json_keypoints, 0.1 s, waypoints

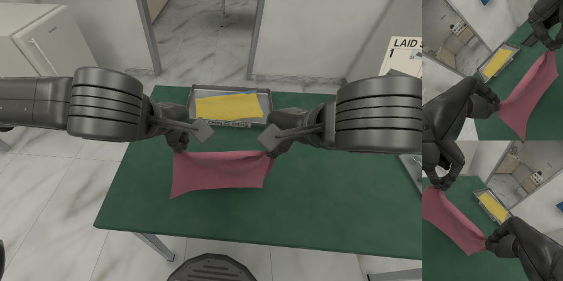R 344 -99 176, -1 0 -100, 95 31 -1, 0, tips 16 42 125, 23 47 124, 6 50 127, -10 43 56, -22 42 51. L 342 104 175, 0 1 -100, -98 19 0, 0, tips 17 -39 125, 24 -51 126, 6 -45 124, -10 -43 56, -22 -42 51. Base. Head 6 49. Camera 93 8 516, 62 6 -78, 10 -100 0
{"right": {"points": [345.1, -98.8, 296.3, 334.7, -102.5, 176.4, 353.8, -96.3, 176.3], "thumb": [15.7, 42.0, 125.1], "index": [23.4, 46.6, 124.5], "middle": [6.2, 50.3, 126.9], "ring": [-10.5, 43.4, 55.5], "little": [-22.1, 42.0, 50.6]}, "left": {"points": [342.4, 103.5, 295.1, 332.4, 106.1, 175.2, 352.1, 102.3, 175.1], "thumb": [17.2, -39.4, 125.3], "index": [24.4, -51.4, 126.0], "middle": [5.6, -45.3, 124.1], "ring": [-10.0, -42.9, 55.8], "little": [-21.9, -41.8, 50.8]}, "base": [0.0, 0.0, 0.000], "head": [0.098, 0.850]}

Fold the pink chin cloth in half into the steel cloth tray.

{"right": {"points": [346.4, -98.5, 290.3, 336.7, -102.3, 170.4, 355.7, -96.1, 170.3], "thumb": [19.6, 79.2, 105.1], "index": [17.4, 30.7, 116.5], "middle": [3.5, 30.1, 114.3], "ring": [-10.7, 43.7, 55.4], "little": [-21.4, 41.1, 51.3]}, "left": {"points": [344.4, 103.7, 289.1, 333.9, 106.4, 169.2, 354.4, 102.4, 169.1], "thumb": [20.2, -77.7, 105.0], "index": [18.0, -31.0, 116.4], "middle": [3.9, -31.6, 114.4], "ring": [-9.9, -42.5, 55.8], "little": [-21.5, -41.7, 51.0]}, "base": [0.1, 0.7, 0.000], "head": [0.101, 0.849]}
